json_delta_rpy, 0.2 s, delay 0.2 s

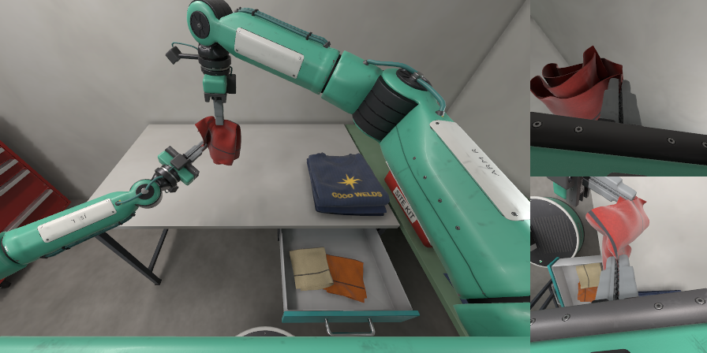R 618 126 1204, 1 9 -100, 100 9 2, 3. L 638 200 1101, 81 -56 17, 40 74 55, 2. Base. Head 0 45. Camera 137 3 1469, 70 0 -71, 0 -100 0

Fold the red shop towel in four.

{"right": {"position": {"x": 2.9, "y": -1.2, "z": 0.8}, "rotation": {"roll": 1.6, "pitch": -0.4, "yaw": 4.7}, "grip": 0.00}, "left": {"position": {"x": 2.4, "y": 2.9, "z": 7.1}, "rotation": {"roll": 5.3, "pitch": 2.0, "yaw": 1.8}, "grip": 0.00}}
